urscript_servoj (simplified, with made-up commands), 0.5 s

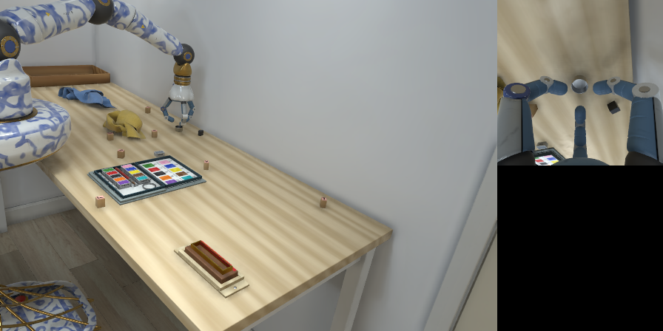R joints -27 71 -38 60 41 61 39, 655 100 31, -1 -1 -100, 65 -76 0, 42, tips 0 -29 132, 26 14 133, -25 14 132. Torso joints 571. Base. Camera -162 -1103 517, 65 65 -40, 74 -66 12
servoj([-0.4797, 1.2365, -0.6673, 1.0535, 0.7237, 1.0724, 0.6851])
rq_move(180)
set_thumb([0.000, -0.029, 0.132])
set_index([0.026, 0.014, 0.133])
set_middle([-0.025, 0.014, 0.132])
set_torso([0.571])
set_base([0.000, 0.000, 0.0000])

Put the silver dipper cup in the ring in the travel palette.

servoj([-0.4666, 1.2758, -0.6500, 1.0199, 0.7293, 1.0626, 0.6858])
rq_move(181)
set_thumb([0.000, -0.027, 0.132])
set_index([0.024, 0.014, 0.133])
set_middle([-0.024, 0.014, 0.132])
